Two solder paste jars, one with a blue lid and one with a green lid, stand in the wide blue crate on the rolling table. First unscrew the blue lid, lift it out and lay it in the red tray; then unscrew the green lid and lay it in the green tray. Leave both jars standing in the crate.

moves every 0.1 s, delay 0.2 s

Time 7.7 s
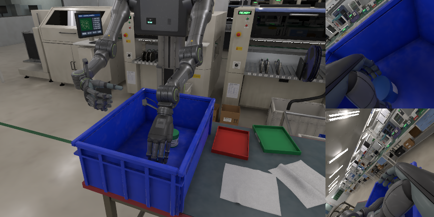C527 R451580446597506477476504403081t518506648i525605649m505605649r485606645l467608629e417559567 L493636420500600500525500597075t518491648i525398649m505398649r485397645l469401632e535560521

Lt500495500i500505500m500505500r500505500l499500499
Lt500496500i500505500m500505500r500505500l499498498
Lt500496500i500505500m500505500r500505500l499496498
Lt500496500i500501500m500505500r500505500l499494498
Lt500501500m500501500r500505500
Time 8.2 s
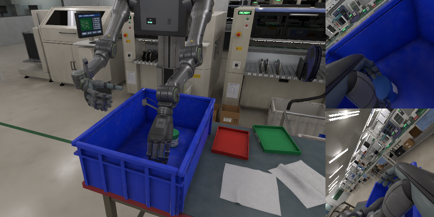C527 R451580446597506477476504403081t518506648i525605649m505605649r485606645l467608629e417559567 L493636420500600500525500597062t518485648i525405649m505405649r485405645l468399631e535560521

Lt501486498i500507499m500503499r500504500l500501500
Lt502471495i500515498m500507498l500502501
Lt503458489i499522496m500512497l500503501
L500494503i499522496
L500490502t503460489i499524496m500515497r500503500l501500500
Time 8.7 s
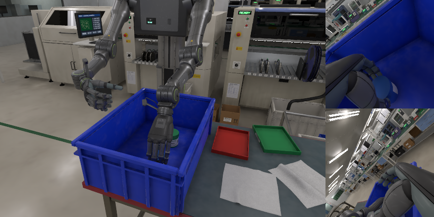C527 R451579446597506477476504403081t518506648i525605649m505605649r485606645l467608629e417560567 L493636420500600500525500597058t518482648i525406649m505405649r485410645l467397631e535560521

L500482502500501500500i499525496
L499473503500502500500l500499500
L496461506500509501500
L492450510500518502500
L487440514499527503500
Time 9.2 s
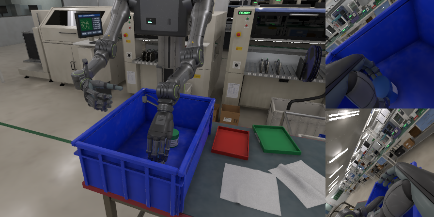C527 R451580446597506477476504403081t518506648i525605649m505605649r485606645l467608629e417560567 L493630421500600500528500596057t518481648i525406649m504405650r485412645l467397631e538563523

L484435518500532503500
L482433521500536502500
L479432523501537501500
R504497503 L478432524501538500500
R508497502 L477434525501538500500
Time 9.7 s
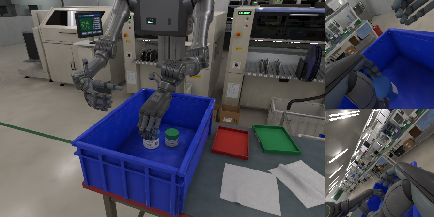C527 R451580446597506477476504403081t518506648i525605649m505605649r485606645l467608629e417560567 L486605427497600500566501575057t518481648i525406649m504405650r485413645l467397631e544562520

R516498501 L477434525501539500500
R522498500 L477435525502539500500
R529499498 L477439523502536501500
R532499497501500500500 L479445521502532501500
R533499497 L483456517501526502500t502461489i500525495l500499500
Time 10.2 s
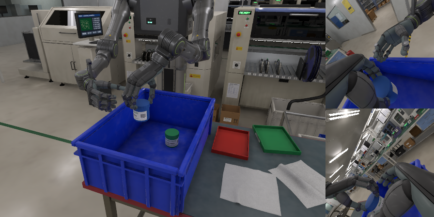C527 R457580444597506477477504403081t518506648i525605649m505605649r485606645l467608629e421559565 L477580437499600503596500529057t518481648i525406649m504405650r485413645l467397631e541547512

R530498498 L487466514501520502500
R524498500 L492478509501512501500
R518498501
R511497503
R505497504
